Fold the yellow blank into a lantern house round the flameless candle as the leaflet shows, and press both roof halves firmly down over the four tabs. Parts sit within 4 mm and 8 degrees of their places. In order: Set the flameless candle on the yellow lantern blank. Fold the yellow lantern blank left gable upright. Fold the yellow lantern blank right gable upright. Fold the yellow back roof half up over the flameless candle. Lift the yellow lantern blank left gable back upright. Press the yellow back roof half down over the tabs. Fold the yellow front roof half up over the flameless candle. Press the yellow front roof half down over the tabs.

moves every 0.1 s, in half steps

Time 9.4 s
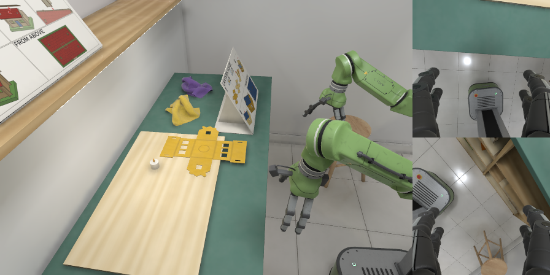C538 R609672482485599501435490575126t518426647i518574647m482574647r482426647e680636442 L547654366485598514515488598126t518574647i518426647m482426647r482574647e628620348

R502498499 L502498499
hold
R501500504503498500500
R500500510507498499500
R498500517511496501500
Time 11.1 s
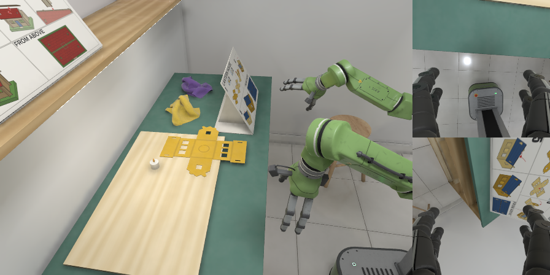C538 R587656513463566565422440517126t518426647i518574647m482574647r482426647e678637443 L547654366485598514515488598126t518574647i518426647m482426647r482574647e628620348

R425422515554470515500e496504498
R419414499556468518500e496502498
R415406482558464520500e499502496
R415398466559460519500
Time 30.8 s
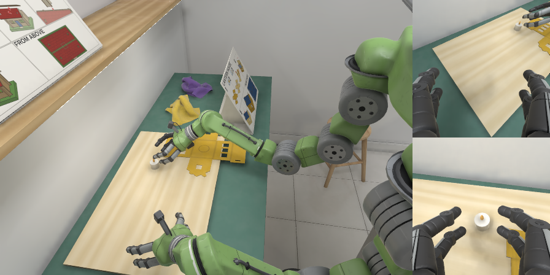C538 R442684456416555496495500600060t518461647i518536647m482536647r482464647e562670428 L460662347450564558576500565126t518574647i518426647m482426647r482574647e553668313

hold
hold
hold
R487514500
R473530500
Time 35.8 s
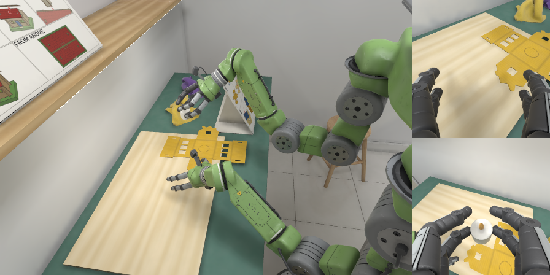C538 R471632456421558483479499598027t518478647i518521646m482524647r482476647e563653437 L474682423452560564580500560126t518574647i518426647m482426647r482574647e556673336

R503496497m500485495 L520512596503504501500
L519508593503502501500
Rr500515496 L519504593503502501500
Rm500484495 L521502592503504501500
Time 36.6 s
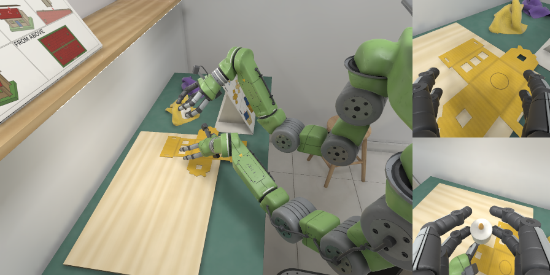C538 R472631456421559483479500598027t518479647i518521646m482523647r482476647e563653437 L482686468453557568582500557126t518574647i518426647m482426647r482574647e551662360

L517498581
Rr500518495 L514498565
Rm500482494r500518494 L509498541502502499500
L503498516
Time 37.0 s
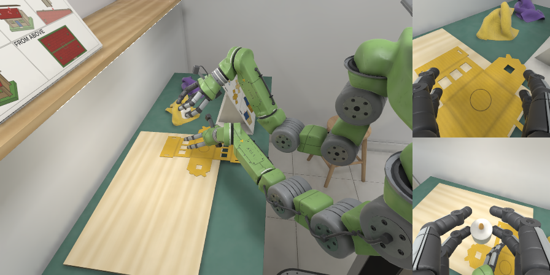C538 R472631456421559483479500598027t518479647i518521646m482524647r482476647e563653437 L485686483454556569583500555126t518574647i518426647m482426647r482574647e549653371

Rr500519494
Rm500481494
hold
Rm500480494r500520494
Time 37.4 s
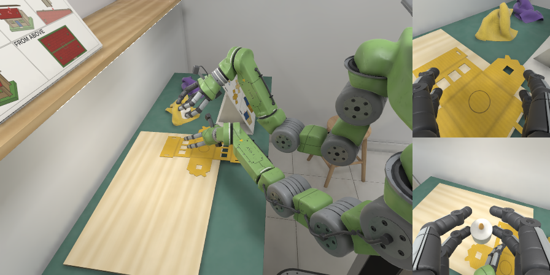C538 R472631455421559483479500598027t518479647i518521646m482523647r482476647e563652437 L485686483455556569583500555126t518574647i518426647m482426647r482574647e549653371

Rr500520493
Rm500480493
Rr500521493 L501498496
Rm500479493
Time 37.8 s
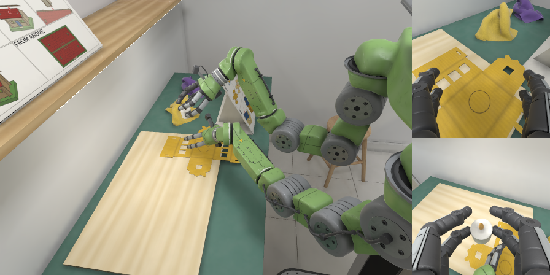C538 R472631456421559483479500598027t518479647i518521646m482523647r482477647e563652437 L484686483455556569583500555126t518574647i518426647m482426647r482574647e549653371

hold
Rr500521492
Rm500478492r500522492 L501500497
L501516497
L501534497
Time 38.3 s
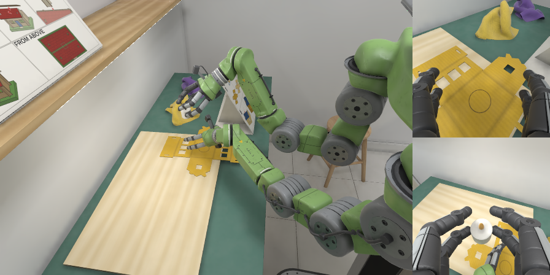C538 R472631456421559483479500598027t518479647i518521646m482523647r482477647e563652437 L484689483455556569583500555126t518574647i518426647m482426647r482574647e549653371

Rm500477492r500523492 L501540497
L501534496
Rm500477491 L501528496
Rr500523491 L500518494
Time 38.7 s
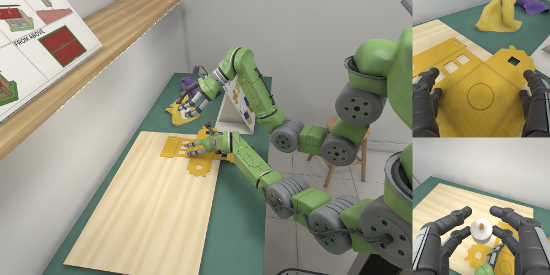C538 R472631456421559483479500598027t518479647i518521646m482523647r482477647e563652437 L484696483455556569583500555126t518574647i518426647m482426647r482574647e549654371

Rm500476491r500524491 L495510472500504500500
L488504447500510500500
Rm500476491 L483504432500514500500
L482504428500514500500
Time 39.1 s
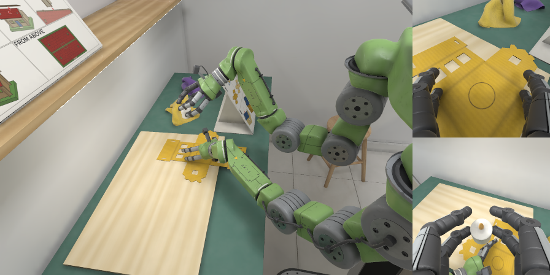C538 R472631455421559483478500598027t518479647i518521646m482523647r482477647e563652437 L481696473459556573587500549126t518574647i518426647m482426647r482575646e549660363

Rm500475490r500525490 L482504428500514500500
L482504430499514498500
L484504430499514498500
L484504430500514500500m500499500r500499501
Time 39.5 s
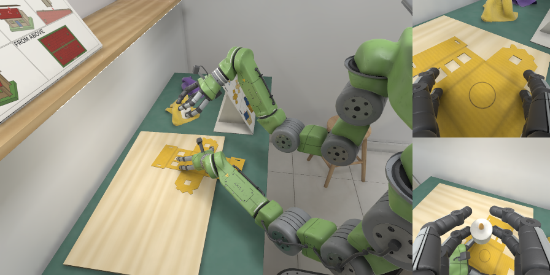C538 R472631456421559483478500598027t518479647i518521646m482523647r482477647e563652437 L478696458467555576592500539126t518574647i518426647m482426647r482575646e548666352

Rm500474490r500526490 L482504430500514500500
L482504430497516499500r500498501
L482504428497516499500
L482504428500514500500
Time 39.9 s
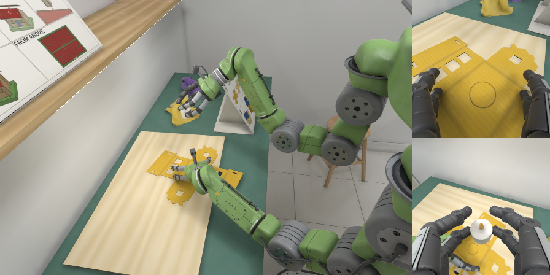C538 R472631456421559483478500598027t518479647i518521646m482523647r482477647e563653437 L474696444476556579596500529126t518574647i518426647m482426647r482575647e547669344

Rm500473489r500527489 L482504430500514500500r500497500
L484504430497516499500m500500499
L484504430497516499500
L482504430500514500500r500498501
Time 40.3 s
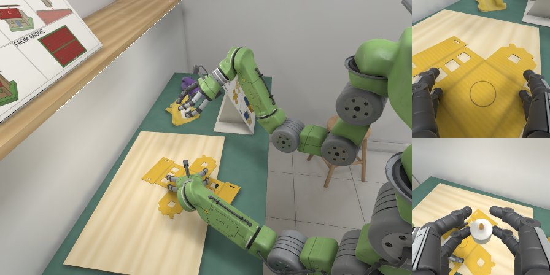C538 R472631456421559483478500598027t518479647i518521646m482523647r482477647e563653437 L471696432483556581598500520126t518574647i518426647m482426646r482574646e544670337

Rm500472489r500528489 L482504430500514500500
L482504428498516501500
Rr500528488 L482504428498516501500
Rm500472488 L482504430498514501500
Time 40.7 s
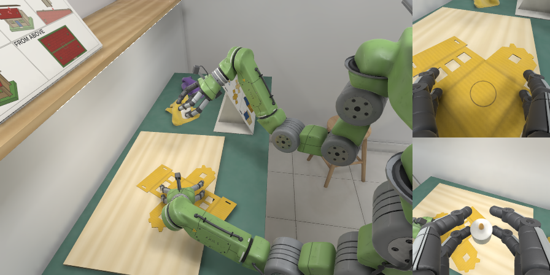C538 R472631456421559483479500598027t518479647i518521646m482523647r482477647e563653437 L466696415493555583600500508126t518574647i518426647m482426646r482574646e541670332

Rm500471488r500529488 L484504430498514501500m500500501
L484504430500516500500
L484504436500514500500
L487502445498512501500
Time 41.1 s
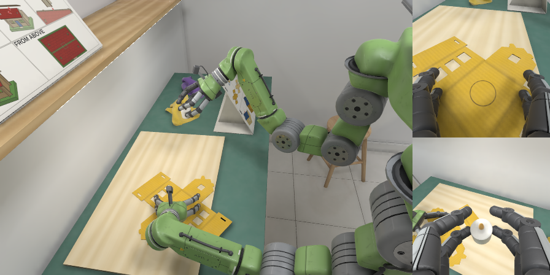C538 R472631456421559483479500598027t518479647i518521646m482523647r482477647e563653437 L462696402501555583600500499126t518574647i518426647m482426647r482573647e536668328

Rm500470488r500530488 L494492466r500499501
Rm500470487 L500480485
Rr500530487 L501472497r500501500
R504496499 L504472499
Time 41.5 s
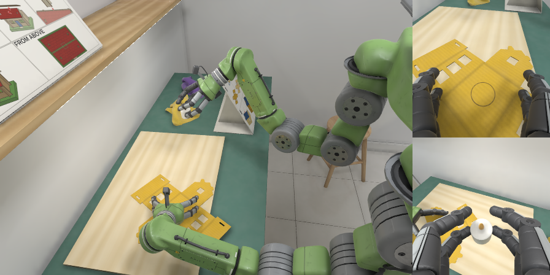C538 R472631455421559483478500598027t518479647i518521646m482523647r482477647e563653437 L462693399503556583600500497126t518574647i518426647m482426647r482573647e534666327

Rm500469487 L504482499
Rr500531487
hold
Le492510502
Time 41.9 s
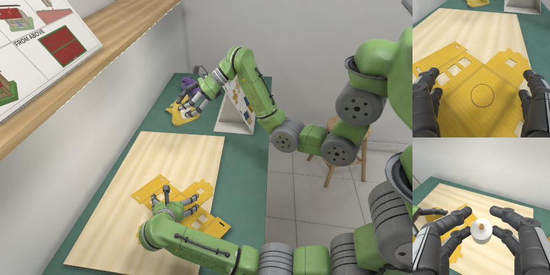C538 R472631455421559483479500598027t518479647i518521646m482523647r482477647e563652437 L462691399503556583600500497126t518574647i518426647m482426647r482573647e534666327

Rm500468486
Rr500531486
R503500495500498500500r500532486 L501498496498500501500t500497500i500503500m500503500r500498500
R502512485500496500500 L494498489492500500500t500492500i500508500m500508500r500492500
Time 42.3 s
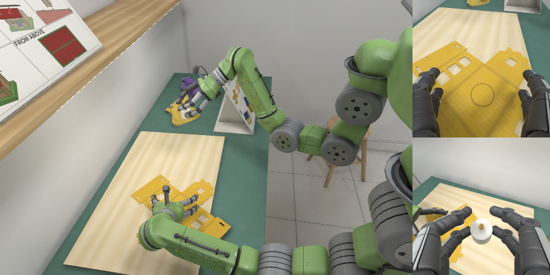C538 R472632455421559482478500597027t518479647i518521646m482523647r482477647e563652437 L462691399503557582600500497126t518572647i518428647m482428647r482572647e534667327

R497528471500492500500 L488498481484500501500t500488500i500512500m500511500r500489500
R494540460498488501500 L484498476479500500500t500489500i500511500m500510499r500490499
R493548450498486501500m500467485 L483500474479500500500t500492500i500511500m500510499r500491499
R491552446499484503500r500533486 L483500474477500501500t500495500i500511500m500510500r500490500
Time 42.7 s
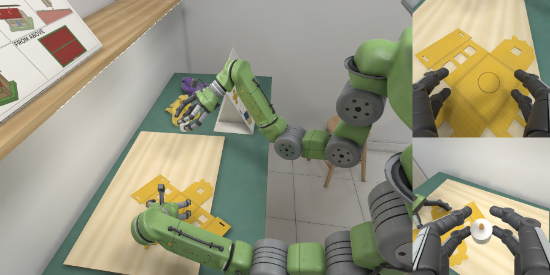C538 R470641446423558475469501595027t518479647i518521646m482523647r482477647e565657433 L458692394503569573600500497100t518559647i518442647m482442647r482558647e530663328

R493554445499484503500 L483500474477500501500t500496500i500511500m500512500r500489500
R494556447501484502500r500533485 L484498476477498501500t500495500i500511500m500512500r500489500
R494554447501484502500m500466485 L486500475477498501500t500493500i500511496m500511497r500489498
R491554446498484501500 L484500476479500500500t500492499i500511491m500512491r500489492
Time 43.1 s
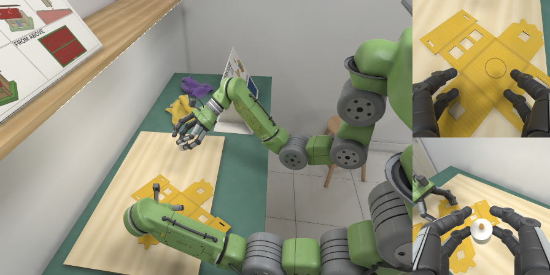C538 R468654434426557465458500591027t518479647i518521646m482523647r482477647e568664428 L454693388502580560600500497079t518552647i518457645m482456645r482545646e526658329

R491556446498484501500m500466484 L484498476479500500500t500491500i500512486m500513486r500488488
R491556446499484503500r500534485 L484500476477500501500t500491496i500512487m500512487r500488486
R493554445499484503500 L484500476477500501500t500491493i500511492m500510492r500489491
R493554445501484502500m500465484 L484500476477500501500t500491490i500510497m500510497r500489496
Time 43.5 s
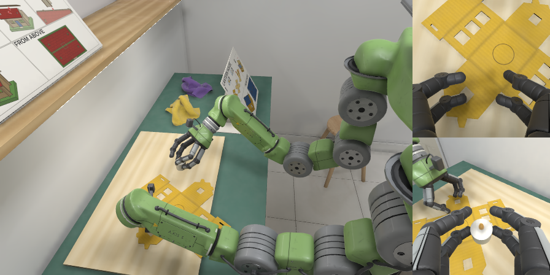C538 R466664423429556457448501586027t518479647i518521646m482523647r482477647e571669423 L450693383502588548600499497055t518541643i518470631m482470631r482531632e522653331

R494554447500486500500r500534484 L486500475477500501500t500489487i500506499m500506499r500490498
R492554448498486501500 L486502475477498501500t500489491i500505500m500505500r500494500
R492554448499484503500r500535484 L484502476478498503500t500491495i500505500m500505500r500495500
R493550450499484503500m500465483 L484504476478500503500t500494499r500497500
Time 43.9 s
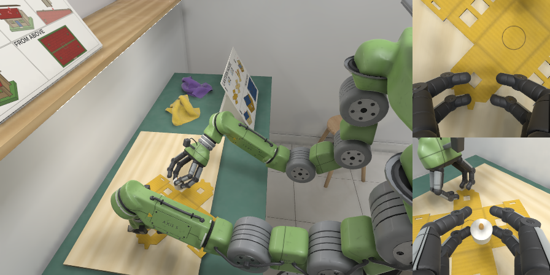C538 R464677412434556449439500579027t518479647i518521646m482523647r482477647e573672420 L446694377501595533600500498034t518528631i518478631m482478631r482522631e518649334

R494546454498486501500 L484508476479500500500t500495500
R494540460500488500500m500464483 L484510476479500500500t500493500
R495536464501490502500 L485512478477500501500t500496498i500504498m500504498r500496498
R496530468499492503500 L487512479480500502500t500499500i500501500m500501500r500499500
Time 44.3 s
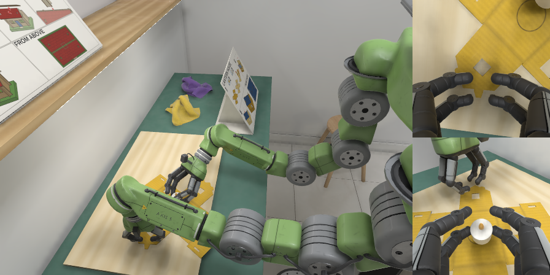C538 R462687401439555442431500572027t518479647i518521646m482523647r482477647e572674418 L442697371501599515600499498023t518520630i518482630m482482630r482518630e514645336

R499526475498494501500r500536483 L490510482484500501500t500499499i500503499m500503499r500497499
R500512485500496500500 L496504489490500501500t500499501i500499501m500498501r500502501
R502502493
Li500498501
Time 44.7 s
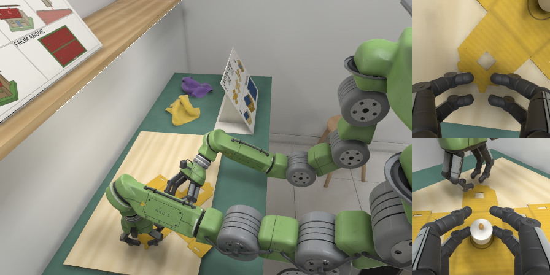C538 R462690399441555441429500571027t518479647i518521646m482523647r482477647e572675418 L441698369501600509600500498022t518520631i518482630m482481630r482519631e513643338

L502498499m500499500r500501500
Rm500464482
R503500501 L502502499
R503510501 L502514499
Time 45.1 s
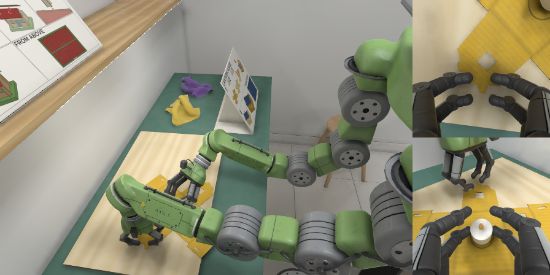C538 R462690399441555441429500571027t518479647i518521646m482523647r482477647e572675418 L440699369500600509600500498023t518520631i518481631m482480631r482520631e513643338

R503518501 L504526499
R502518499 L504526499
R502512499 L502518499
R502506499 L502508499
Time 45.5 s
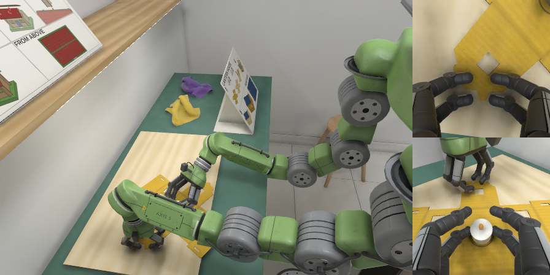C538 R462693399441554441429500571027t518479647i518521646m482523646r482477647e573675418 L440704369500600509600500498023t518520631i518481631m482481630r482519630e513645338

hold
Lm500500501
Rr500537482
Lt500497500i500503500m500502501r500498501
Lt500495500i500505500m500504501r500496501
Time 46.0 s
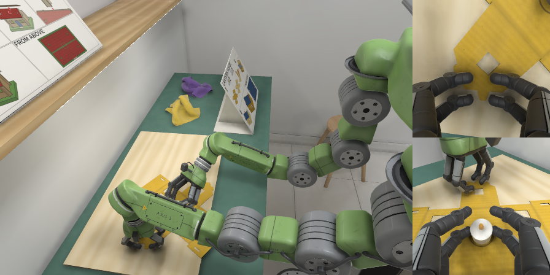C538 R462694399441554441429500571027t518479647i518521646m482523646r482477647e573675418 L440704369500600509600500498020t518518631i518482631m482482630r482519630e513645338

Lt500495500i500505500m500504501r500496501
Lt500496500i500505500m500504501r500496501
Rm500464483 Lt500497500i500505500m500504501r500496501
Lt500497500i500505500m500505501r500500501
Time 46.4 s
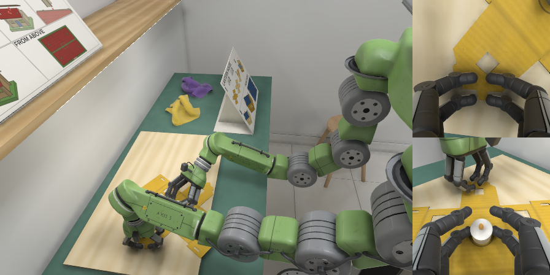C538 R462693399441554441429500571027t518479647i518521646m482523646r482477647e572675418 L440704369500600509600500498009t518513631i518488631m482487630r482514630e513645338

Lt500497500i500505500m500505501
Lt500496500i500505500m500505500r500502500
Lt500496500i500505500m500505500
Lt500496499i500505499m500499500
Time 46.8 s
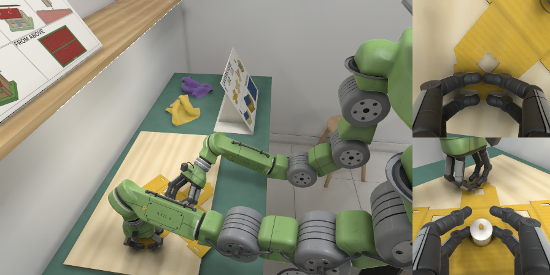C538 R462694399441554441429500571027t518479647i518521646m482523646r482477647e573675418 L440704369500600509600500498000t518508631i518494631m482491630r482516630e513645338

Lt500496499m500499500
Lt500500499m500502499r500499500
Lt500496497i500508495m500509496r500492497
Lt500491493i500515489m500516491r500485492
Lt500488491i500519486m500520487r500480489
Li500517487
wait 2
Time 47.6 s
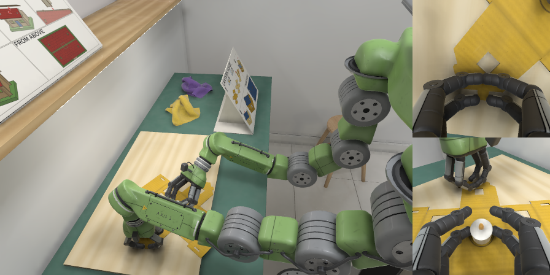C538 R462694399441554441429500571027t518479647i518521646m482523646r482477647e573675418 L440704369500600509600500498000t518507629i518496629m482491630r482516630e513645338

L502496499497500503500
L502488499492500509500
L503480501487500512500t500493495i500512492m500515490r500485492
L505478503482500516500t500498498i500506496m500509495r500491496
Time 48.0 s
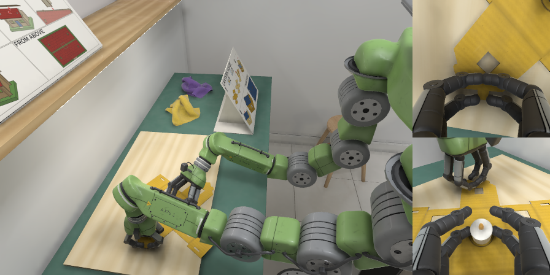C538 R462694399441554441429500571027t518479647i518521646m482523646r482477647e573675418 L440702369495600503600505497000t518507629i518496629m482491631r482516631e515646339

L508476504481500519500t500502500i500499500m500503498r500497499
L508476504479500519500t500502500
L508476506479500519500
L509476508479500519500
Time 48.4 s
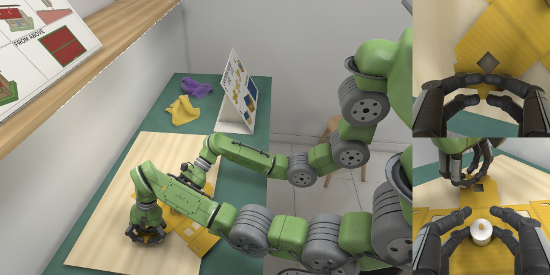C538 R462694399441554441429500571027t518479647i518521646m482523646r482477647e573675418 L441697370480597488598519495000t518509630i518495630m482491631r482516631e521650343

L509478508479500519500t500495497i500507495m500510494r500490495
L509480510479500519500t500490494i500514490m500517489r500483490
L511480509479500519500t500489492i500516488m500520486r500480487
L512480511479500521500t500494496i500510493m500515490r500485491
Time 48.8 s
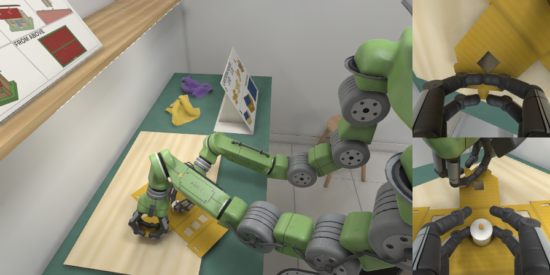C538 R462694399441554441429500571027t518479647i518521646m482523646r482477647e573675418 L442692371466590473594532491000t518507628i518497628m482491630r482516631e527653348

L514482510479500521500t500498499i500504497m500509495r500491495
L514482510481500519500t500503501i500498501m500503498r500497498
L509490508487500511500
hold
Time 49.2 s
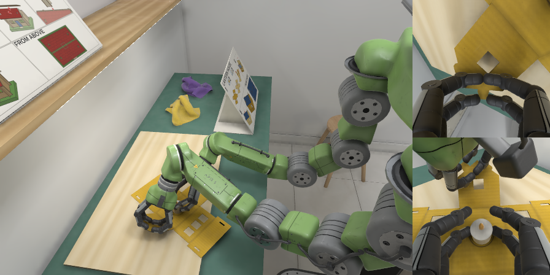C538 R462693399441554441429500571027t518479647i518521646m482523646r482477647e572675418 L444688373455581461589543486000t518510629i518495629m482491630r482516631e531655351

Lt500498499i500502499m500506497r500494497
Lt500493496i500510494m500513492r500487493
Li500510493m500514491r500486492
Lt500499502i500504501m500509499r500490499
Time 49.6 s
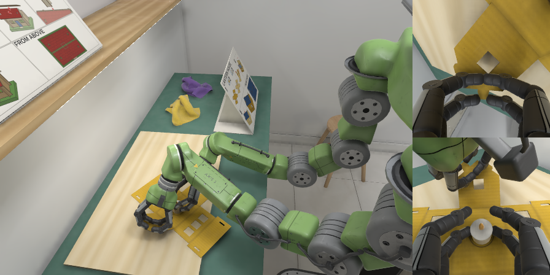C538 R462694399441554441429500571027t518479647i518521646m482523646r482477647e572675418 L444688373456580461589543486000t518508628i518497628m482491630r482516630e531655351

Lt500522517i500478518m500485515r500512514
Lt500550521i500445522m500453519r500541518
Lt500558514i500436515m500438513r500556513
Lt500545501i500452502m500450502r500542503
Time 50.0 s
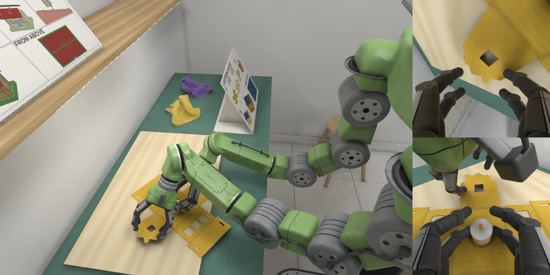C538 R462694399441554441429500571027t518479647i518521646m482523646r482477647e572675418 L444689373456581461589542486086t518553650i518451651m482453651r482550650e531655351

Li500474495
Lm500490497r500510498
Lt500503499r500506498
L501498497503498501500t500495500i500501499m500501499r500499499
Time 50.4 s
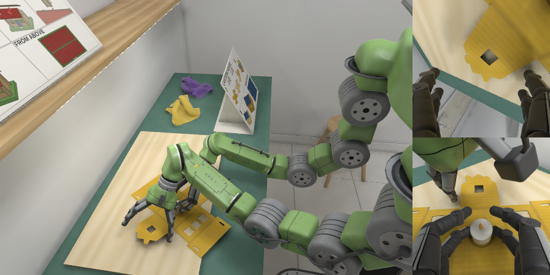C538 R462694399441554441429500571027t518479647i518521646m482523646r482477647e572675418 L444688373456581461589542486126t518575647i518426647m482427647r482573647e531655351

L500494492514494498500t500488500i500508500m500508500r500491500
L498490486526488496500t500487500i500512500m500511500r500489500
L495490483532486494500t500489500i500512500m500511500r500489500
L494490481534484494500t500493500i500511500m500510500r500490500
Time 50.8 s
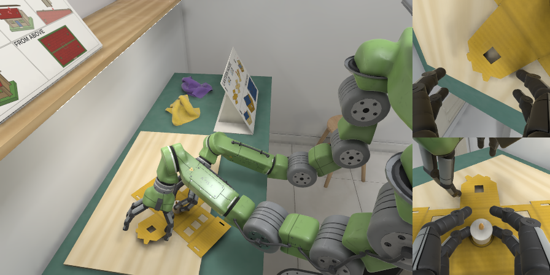C538 R462694399441554441429500571027t518479647i518521646m482523646r482477647e572675418 L443687371460587471591541499107t518561647i518438647m482438647r482561647e530655348

L495488483536484495500t500495500i500511500m500510500r500490500
L497488482534484496500t500496500i500511500m500510500r500490500
L497490482534484494500t500495500i500511500m500510500r500490500
L495490483534486494500t500493500i500511500m500510500r500489500
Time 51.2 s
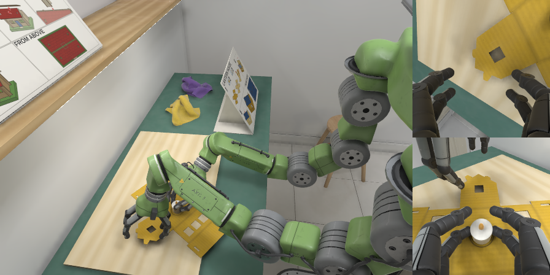C538 R462694399441554441429500571027t518479647i518521646m482523646r482477647e572675418 L442685368466594490591535521087t518555647i518451647m482450647r482550647e528654341

L495492483534486494500t500492500i500512500m500511500r500489500
L497490482534484496500t500492500i500512500m500511500r500489500
L497492484534484494500t500492500i500512500m500511500r500488500
L497494484534486494500t500492500i500512500m500512500r500488500
